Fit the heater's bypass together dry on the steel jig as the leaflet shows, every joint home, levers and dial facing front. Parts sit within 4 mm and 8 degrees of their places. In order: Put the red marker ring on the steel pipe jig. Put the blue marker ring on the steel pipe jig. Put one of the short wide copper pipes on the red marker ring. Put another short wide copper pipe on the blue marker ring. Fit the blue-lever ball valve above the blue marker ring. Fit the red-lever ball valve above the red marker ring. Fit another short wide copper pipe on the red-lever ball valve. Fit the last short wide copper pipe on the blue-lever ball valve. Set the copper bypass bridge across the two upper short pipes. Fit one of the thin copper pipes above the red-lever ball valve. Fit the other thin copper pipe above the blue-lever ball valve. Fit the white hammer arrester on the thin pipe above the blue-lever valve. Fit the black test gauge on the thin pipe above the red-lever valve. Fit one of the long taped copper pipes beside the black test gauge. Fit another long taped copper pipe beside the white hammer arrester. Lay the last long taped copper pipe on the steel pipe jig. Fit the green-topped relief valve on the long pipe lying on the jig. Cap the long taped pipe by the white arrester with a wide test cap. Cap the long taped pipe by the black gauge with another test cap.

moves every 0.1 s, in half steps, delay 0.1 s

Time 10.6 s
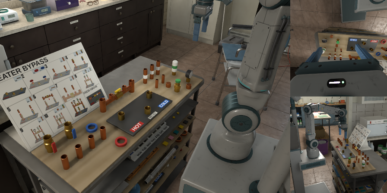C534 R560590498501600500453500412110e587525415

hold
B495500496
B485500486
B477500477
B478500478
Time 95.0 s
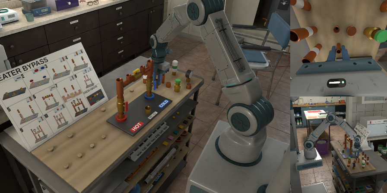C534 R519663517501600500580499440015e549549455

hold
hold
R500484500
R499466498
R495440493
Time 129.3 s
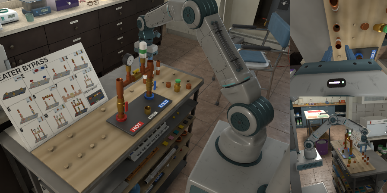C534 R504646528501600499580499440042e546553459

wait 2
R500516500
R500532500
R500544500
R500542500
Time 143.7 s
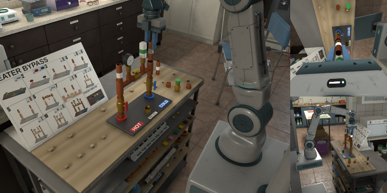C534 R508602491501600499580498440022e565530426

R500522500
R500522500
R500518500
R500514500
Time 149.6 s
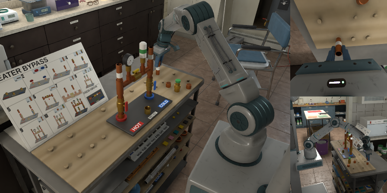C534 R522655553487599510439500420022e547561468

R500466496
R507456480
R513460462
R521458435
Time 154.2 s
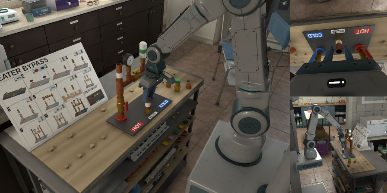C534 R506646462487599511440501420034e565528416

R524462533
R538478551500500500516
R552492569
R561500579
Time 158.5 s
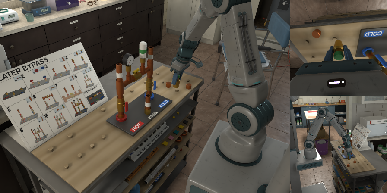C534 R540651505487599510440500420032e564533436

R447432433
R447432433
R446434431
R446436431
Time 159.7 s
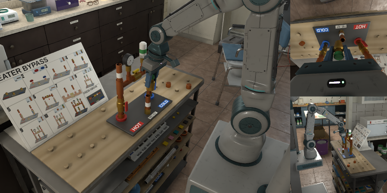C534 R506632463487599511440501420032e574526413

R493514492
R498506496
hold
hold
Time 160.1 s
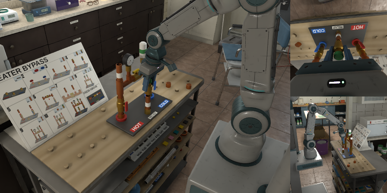C534 R505634462487599510440500420032e572526413

hold
R500508500
R500516500
R500522500
R500520500
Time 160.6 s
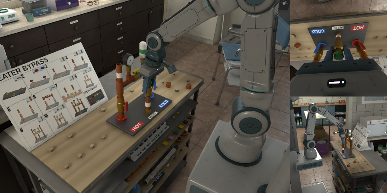C534 R505636462487599510440500420032e571527413

R500522500
R502522499
R502518499
R500512500
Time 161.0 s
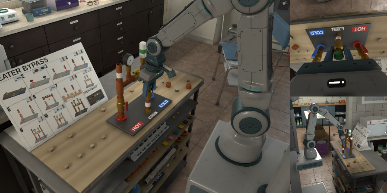C534 R505641462487599510440500420032e568527415

hold
hold
R500502500500500500512
hold
hold
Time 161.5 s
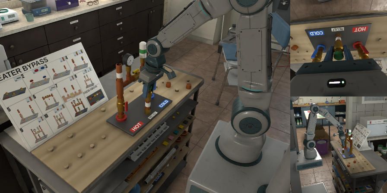C534 R505642462487599510440500420043e567527415

hold
R500496500
R500478500
R501456502
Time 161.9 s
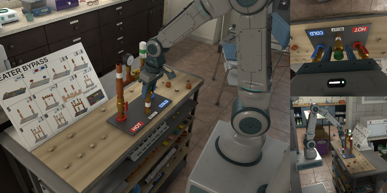C534 R505641462487599510440500420044e567527415

R503438503
R509434505500498500500
R521448515499492498500
R538468530498484496500
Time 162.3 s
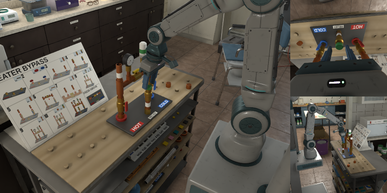C534 R507628463487599510442501419044e576526412

R558490547498478494500
R572504559496474495500
R578522563496472495500
R577534566498472494500
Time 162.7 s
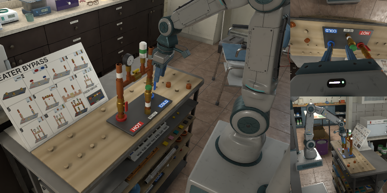C534 R521628474489599505457500410044e578526414

R575542567500472494500
R573544567499472492500
R570544571499470492500
R565544575500470494500
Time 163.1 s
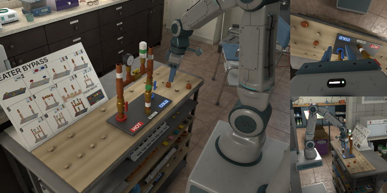C534 R535636486492600502474500403044e573527419

R565544575500472494500
R563544576500472494500e464528565
R563546576501472493500
R561548574501472493500
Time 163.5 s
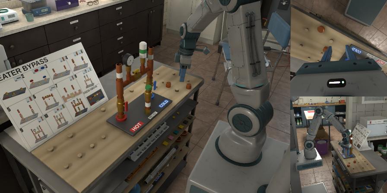C534 R550647504497600500497499400044e564533436

R557546570501476493500
R549544562502478495500
R534540540501484497500
R519532520501492497500
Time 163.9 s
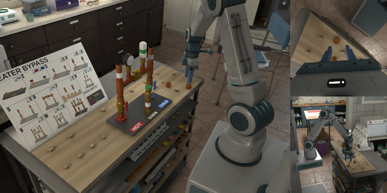C534 R560656516500600499513499401044e562540449

R505518507
hold
hold
hold
R499516498
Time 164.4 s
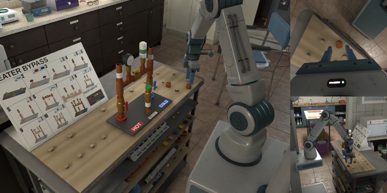C534 R561658517501600500514500401044e562541451

R501534497
R502544499
R500542500
R500532500501500502500
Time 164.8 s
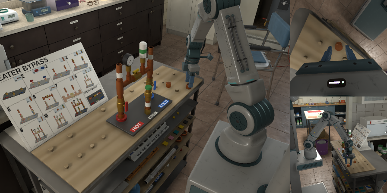C534 R561664517501600500514500401044e561543454

R500518500
R500506500
hold
R500502500500500500460
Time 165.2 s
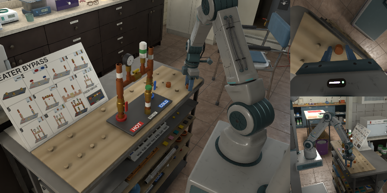C534 R561668517500600500514500401044e561545457

R500502500500500500460
R499502503500500500470
hold
hold
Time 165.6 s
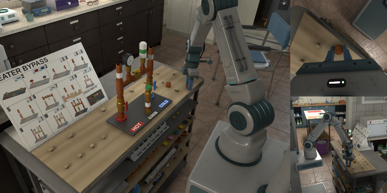C534 R561668517501600500514499401027e560545457

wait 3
R500484500
R497466497
R485444491500494500500
R472430485500488500500
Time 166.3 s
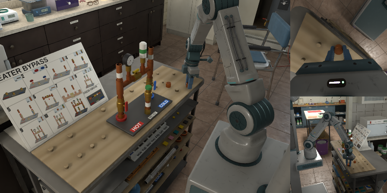C534 R561665517501600500514500401027e561544455

R457418481500482500500
R449414476500478500500
R444412473500476500500
R443412472500476500500e508474445
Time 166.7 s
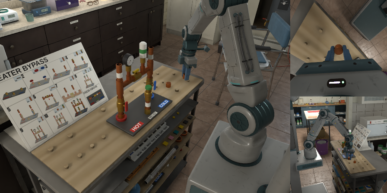C534 R551647512500600500528500404027e564535441

R443412472500476500500
R443414472500476500500
R445414471497476499500
R445412471497476499500
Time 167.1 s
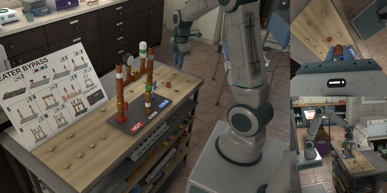C534 R541631507500600501542501409027e566532433

R444412473500476500500
R444412473500476500500
R445414471500476500500
R443416472500476500500
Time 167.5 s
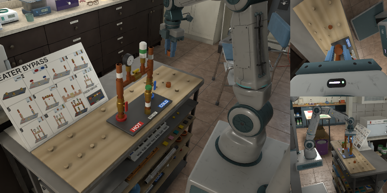C534 R528610501501600500559500419027e569529425

R446426473500476500500
R446442474498478501500
R446466473498476501500
R444486473500476500500
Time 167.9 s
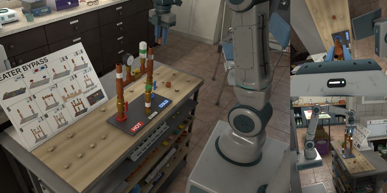C534 R517597496501600500570500429027e568529424

R457506479500482500500
R474516489500490500500
R490512496
R497504497500498500500
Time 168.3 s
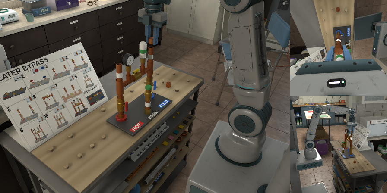C534 R508596492501600500579499439027e565530424

hold
hold
hold
R503510501
R503520501
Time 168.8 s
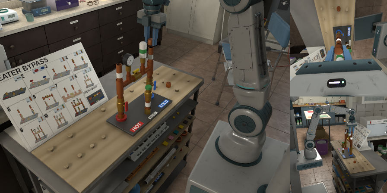C534 R508597491501600500580499440027e565530424

R501524502
R500522500
R500522500
R500522500
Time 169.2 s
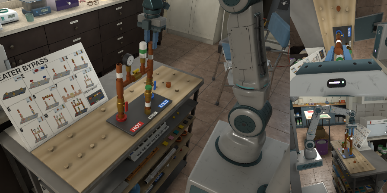C534 R508602491501600500580499440027e564530425

R500518500
R500514500
hold
hold
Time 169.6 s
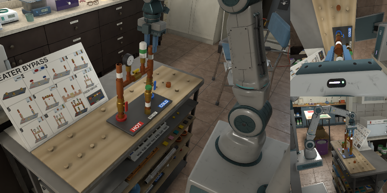C534 R508605491501600500580500440027e564530425

hold
R500504500498500501512
hold
hold
hold
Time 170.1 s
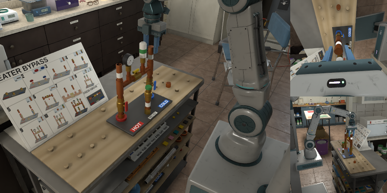C534 R508606492500600499580499440039e564530425

R500486500
R501466502
R507456508502502499500
R518460517500504500500
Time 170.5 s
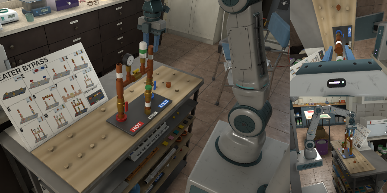C534 R508601492500600500580499440039e565530425

R527474528500508500500
R532494536500510500500
R532522536500510500500
R529552534500508500500
